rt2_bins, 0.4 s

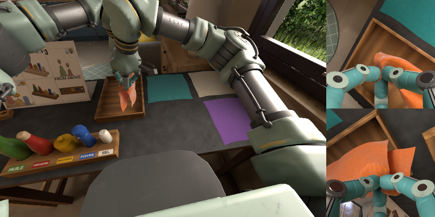R 486 60 201, 20 23 -95, -48 87 11, 1, tips 0 -9 144, 7 2 143, -9 4 144. L 689 58 202, 44 -7 -89, -46 -87 -16, 2, tips 0 10 144, 7 -4 144, -8 -4 144. Base. Head -10 48. Camera 104 -14 477, 65 -12 -75, -17 -98 0

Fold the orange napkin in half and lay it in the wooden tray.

0 150 159 127 135 123 126 255 128 128 128 128 128 128 128 128 128 151 159 127 128 115 129 255 128 128 128 128 128 128 128 128 128 128 128 128 128 128
